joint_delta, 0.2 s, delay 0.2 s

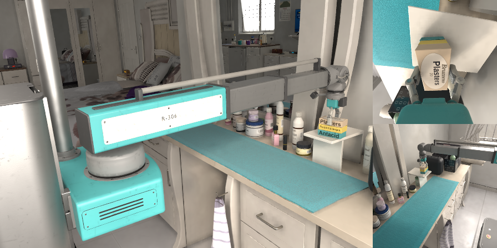R joints -4 236 219 0 -90 -97, 983 65 211, 0 1 -100, 98 19 0, 51. Torso joints 676. Camera -170 -754 625, 47 83 -29, 86 -51 -6

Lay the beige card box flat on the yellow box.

R500500500500500500518
